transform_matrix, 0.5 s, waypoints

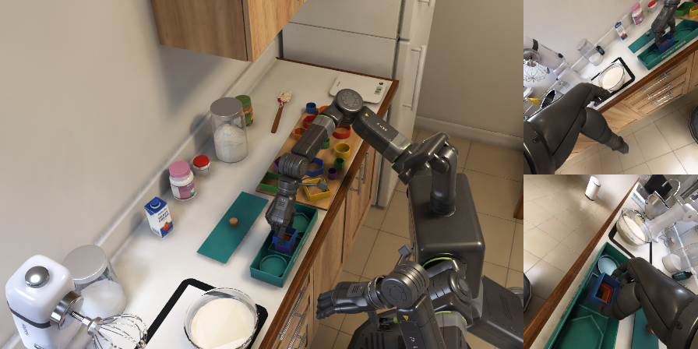R 480 -31 69, 0 0 -100, 36 93 0, 35, tips 15 13 124, 15 81 126, 6 45 63, -10 43 56, -22 42 51. L 303 374 283, 0 0 -100, -94 34 0, 96, tips 15 12 123, 21 -106 124, 4 -106 125, -13 -107 122, -28 -104 102. Base. Camera 371 1023 1331, 11 -72 -69, -99 -10 -6
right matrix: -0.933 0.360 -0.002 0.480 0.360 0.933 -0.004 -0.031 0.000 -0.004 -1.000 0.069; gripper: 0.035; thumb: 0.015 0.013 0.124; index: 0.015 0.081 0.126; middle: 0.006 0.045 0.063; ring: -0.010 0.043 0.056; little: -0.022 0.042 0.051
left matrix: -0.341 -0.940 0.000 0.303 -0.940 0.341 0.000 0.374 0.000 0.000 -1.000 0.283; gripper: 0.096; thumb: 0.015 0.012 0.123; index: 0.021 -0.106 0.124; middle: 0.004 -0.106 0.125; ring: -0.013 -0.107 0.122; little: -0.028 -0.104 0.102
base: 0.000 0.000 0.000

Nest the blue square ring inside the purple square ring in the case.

right matrix: -0.933 0.360 -0.001 0.481 0.360 0.933 -0.003 -0.032 0.000 -0.003 -1.000 0.055; gripper: 0.020; thumb: 0.016 0.028 0.122; index: 0.016 0.066 0.124; middle: 0.006 0.045 0.062; ring: -0.011 0.043 0.055; little: -0.021 0.041 0.051
left matrix: -0.341 -0.940 0.002 0.303 -0.940 0.341 0.001 0.374 -0.002 -0.001 -1.000 0.283
base: 0.001 0.000 0.000
